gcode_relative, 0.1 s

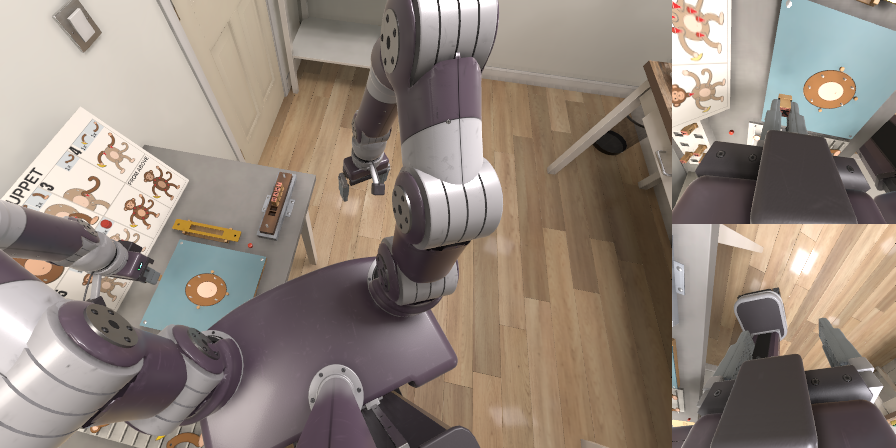R 332 -246 125, 0 0 -100, 0 -100 0, 94. L 320 309 113, 0 1 -100, -53 -85 -1, 13. Base. Camera -3 -24 762, 38 -17 -91, -40 -92 0

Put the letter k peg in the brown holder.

T2 G91 G1 X6.4 Y-21.7 Z-0.4 A0.0 B0.0 C0.0 S0.0
